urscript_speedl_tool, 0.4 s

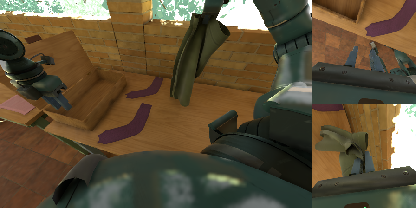R 193 77 511, 20 71 68, 18 -71 68, 8. L -345 290 250, 0 100 0, 99 0 -13, 32. Base. Head -30 48. Camera 578, 0 74 67, 100 0 0

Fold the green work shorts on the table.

speedl(in_tool([0.000, 0.008, -0.007, 0.00, 0.00, 0.00]), a=5) # right
rq_move(245) # right
speedl(in_tool([0.000, 0.000, -0.011, 0.00, 0.00, 0.00]), a=5) # left
rq_move(181) # left
set_base([0.000, 0.000, 0.000])
set_head([0.00, 0.00])
